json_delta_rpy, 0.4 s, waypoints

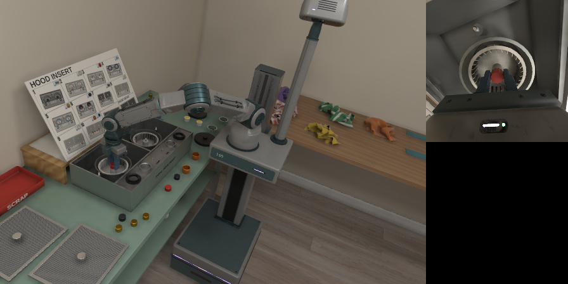R 480 -439 905, 0 0 -100, 23 97 0, 29. Base. Camera 1362 277 1834, -79 -26 -56, -41 90 16

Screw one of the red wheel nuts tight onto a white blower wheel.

{"arm": {"position": {"x": 2.8, "y": 3.4, "z": -1.2}, "rotation": {"roll": 0.7, "pitch": -0.1, "yaw": -15.3}, "grip": 0.00}}
